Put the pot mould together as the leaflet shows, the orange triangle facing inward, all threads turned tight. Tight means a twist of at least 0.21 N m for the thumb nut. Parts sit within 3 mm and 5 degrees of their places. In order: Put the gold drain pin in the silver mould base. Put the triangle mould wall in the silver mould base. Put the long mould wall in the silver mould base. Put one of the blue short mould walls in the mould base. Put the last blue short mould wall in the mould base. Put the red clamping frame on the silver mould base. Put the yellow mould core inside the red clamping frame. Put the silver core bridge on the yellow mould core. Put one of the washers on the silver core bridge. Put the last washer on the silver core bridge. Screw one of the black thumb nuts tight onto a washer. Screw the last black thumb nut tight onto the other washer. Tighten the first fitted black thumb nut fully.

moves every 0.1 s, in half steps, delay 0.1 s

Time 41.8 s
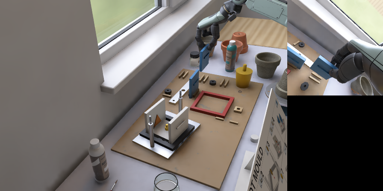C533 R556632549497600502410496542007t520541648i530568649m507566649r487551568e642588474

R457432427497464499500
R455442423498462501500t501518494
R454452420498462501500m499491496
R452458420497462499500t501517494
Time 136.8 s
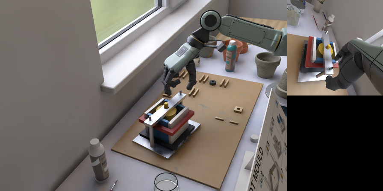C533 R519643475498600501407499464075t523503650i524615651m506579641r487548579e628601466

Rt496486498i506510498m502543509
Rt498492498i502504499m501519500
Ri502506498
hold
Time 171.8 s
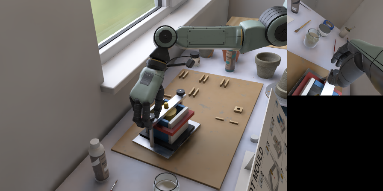C533 R492643432500600500441500419040t518521649i531581649m508580649r486552568e592582459

R466498475500490500500t501509499
R458498493500490500500t498511498
R460498512501490502500t494509498
R467498531499490503500t491506498
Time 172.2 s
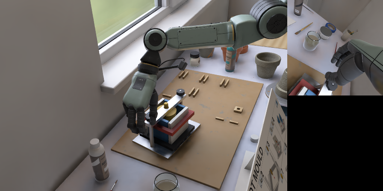C533 R486643427501600500448501415027t526535647i531581649m508580649r486552568e582572457

R484500541498488501500t490499500
R505502543500490500500t492494501
R522502538500490500500t495491502
R535502522500490500500t499490502
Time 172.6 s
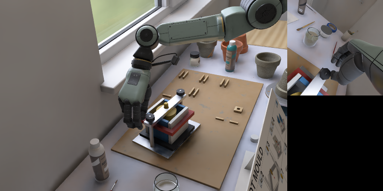C533 R485643435500600500455500411025t514537646i531581649m508580649r486552568e579570462

R538500508500490500500t501490502
R529502501t504493501
Rt506497501
Rt505500500
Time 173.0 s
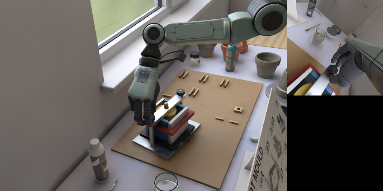C533 R491644437500600500459500409035t516526648i531581649m508580649r486552568e584575462

Rt503503500i500501500m500502500r500498505
Rr500497507
Rt501504500m500502500r500498506
R506498493
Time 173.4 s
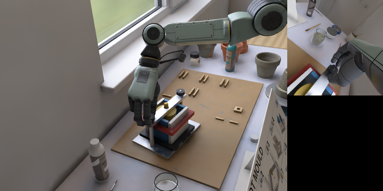C533 R491644437500600500459500409035t519528648i531582649m508582649r486549574e584575462

R515498479t501504500
R517500467
R507500458t502507499
R489500459t502509499
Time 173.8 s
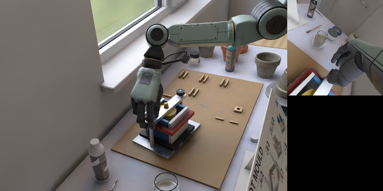C533 R494643432500600500459500409039t520524649i531582649m508582649r486549575e586577460

R472500468t500511498
R460500486t497509498
R457498505t494506499
R463498522t493500500
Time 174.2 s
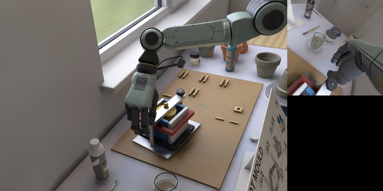C533 R487644427501600500459500409026t523538647i531582649m508582649r486549575e579569458

R476498536t494496501
R495500541t495493501
R513500538t498492501
R527502530t500490502
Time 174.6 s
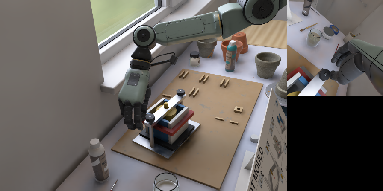C533 R484643433500600500459500409026t516538647i531582649m508582649r486549575e575565460

R537502517t502491502
R535502505t504492502
R521502498t506495501
Rt504499500
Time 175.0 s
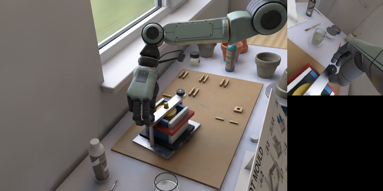C533 R491643437500600500459500409036t517527649i531582649m508582649r486549575e583574462

Rt502503499
hold
R501500502500502500500t501502500i500498501m500497501r500499505
R503498501500510500500i500496500m500496500
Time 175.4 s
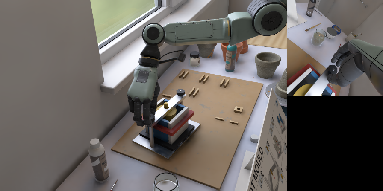C533 R491643437500600500459500409037t519527649i531582650m508582650r486549575e584575462

R503498501500522500500i500495500m500495500r500500504
R503498503500534500500i500494500m500495500
R503498503500540500500m500495500
R503498503501538502500i500495500m500495500
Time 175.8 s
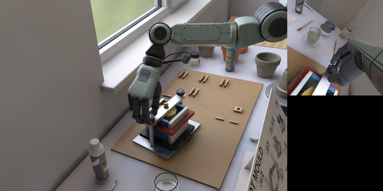C533 R491643437501600500442500419030t519527649i531576650m508576650r486548580e589580461

R502498504501532502500i500494500m500498500
R502500504500522500500i500494500m500499499
R502500506500512500500t500505499i499498499m500496498
R502502506502508499500t501515497i498495497m500491496r500500497
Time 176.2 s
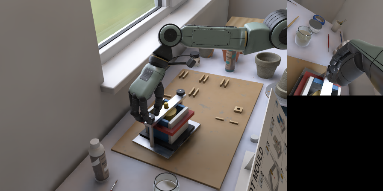C533 R492643437500600499426500433026t520529649i531572651m508576651r486548580e597586460

R502502504502506499500t502525493i498489495m499486494r500500496
R502500504500504500500t503529490i497485494m499482492
R502500504500508500500t503528491r500500497
R500500504500516500500i497485495m499481492r500500497
